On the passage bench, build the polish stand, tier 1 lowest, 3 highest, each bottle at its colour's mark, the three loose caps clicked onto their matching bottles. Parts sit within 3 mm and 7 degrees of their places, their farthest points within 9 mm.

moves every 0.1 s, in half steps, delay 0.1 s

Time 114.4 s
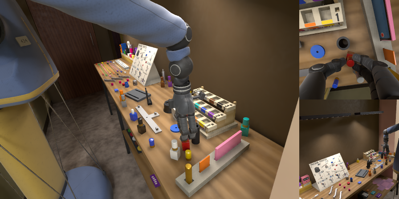C527 R517609383500600500518500402013t500482676i515518678m485518677e444473319

R498496502t500526488i500478492m500478492
Rt500522490m500482493
Rt500520491i500483493m500484494
hold
Rt500521490i500482492m500483493
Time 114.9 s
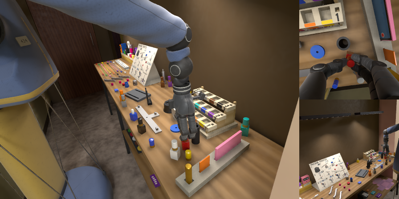C527 R518609384500600500518500402008t500485675i515515677m485515677e445473319

hold
hold
Rt500522489i500481492m500482492
hold
Rt500523488m500481492
R498494502
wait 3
R498486500
R498470500
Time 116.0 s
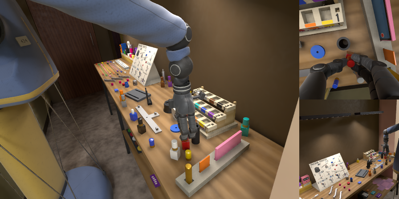C527 R518608383500600500518500402007t500485675i515515677m485515677e444473319

R498450502500506500500
R497432505498514500500
R499410508498526500500e492464499
R505394515498538500500e495458505
R513402536498544500500e513464526
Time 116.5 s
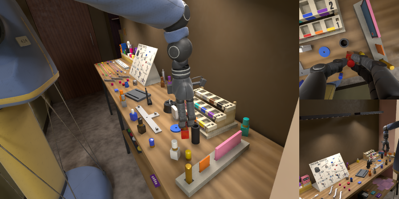C527 R518590385501600499501499400007t500485675i515515677m485515677e442464318

R522426563498548502500e533476549
R537458593496556503500e557490579
R546480612496564503500e571504599
R551492623496568503500e572512609
R548496621498568500500e566496616
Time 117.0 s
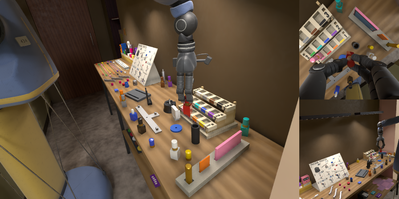C527 R528580408497600498451497413007t500485675i515515677m485515677e455461338

R542506610498560500500e557500612
R538516599498552500500e551518603
R527544572500540500500t500522489i500480491e539542572
R518562545500530498500e529554546
R508558521500518498500
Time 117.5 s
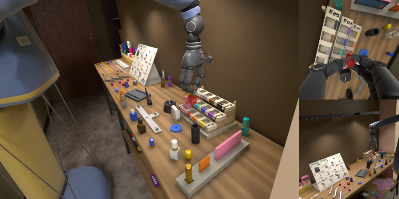C527 R537588430495600498419495442007t500485675i515515677m485515677e466466360

R501542508500510498500
R498518502
hold
R496496503
hold
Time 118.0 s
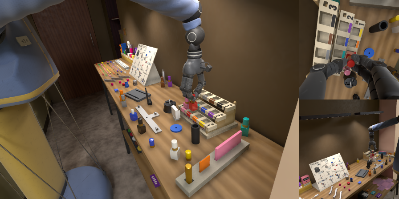C527 R538594431496600498416495445007t500485675i515515677m485515677e468470362

R496498503500502500500
hold
R498500498502502500500
R497504496502504502500
R497508496
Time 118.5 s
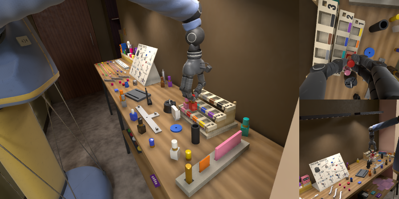C527 R537595431495600499415495447007t500485675i515515677m485515677e467471361

R498508498
R498508500
R496512503
R496516503
R496518501
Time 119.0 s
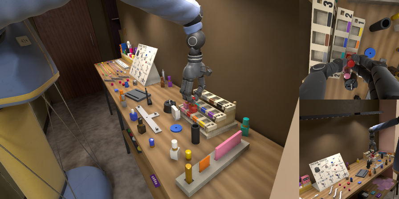C527 R537599430495600499415495448007t500485675i515515677m485515677e468474361

R498512500
hold
hold
R496500501
hold
